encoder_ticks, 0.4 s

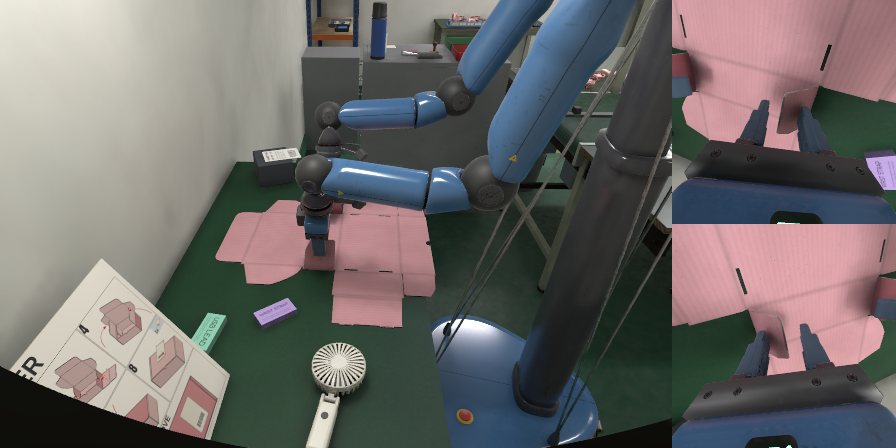R joints -16 22 66 18 -86 5, 534 -16 58, -6 30 -95, -17 94 30, 44. L joints 2 8 85 17 -90 9, 501 164 58, 6 -29 -96, -17 94 -29, 41. Torso joints 761. Base. Camera 257 919 648, 22 -80 -56, -97 -26 -1
1866,2293,2803,2248,1066,2101,44,2067,2140,3018,2238,1020,2153,41,761,0,0,2048

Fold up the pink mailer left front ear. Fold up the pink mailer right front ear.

1870,2201,3039,2132,910,2123,52,2069,2063,3213,2132,882,2164,52,761,0,0,2048
